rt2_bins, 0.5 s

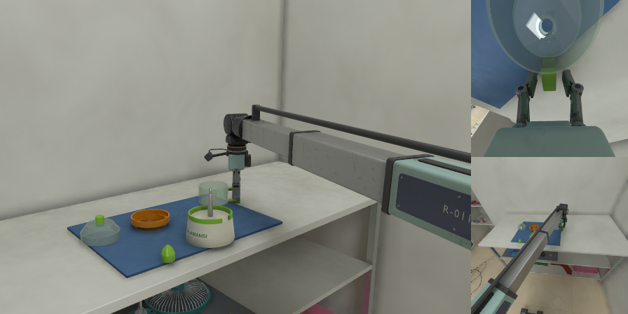R 1006 -326 44, 0 0 -100, 72 -70 0, 47. Base. Camera 61 571 446, 71 -67 -21, -68 -73 1

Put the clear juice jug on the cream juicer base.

0 127 129 133 128 128 128 255 128 128 128
